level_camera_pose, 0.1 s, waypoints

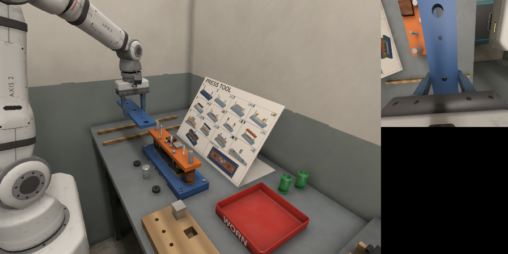R -201 319 765, 0 100 0, -85 0 -53, 58. Base. Camera 490, 2 44 90, 100 -4 0
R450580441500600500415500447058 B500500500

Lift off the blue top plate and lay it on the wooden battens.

R439584451500600500415500447048
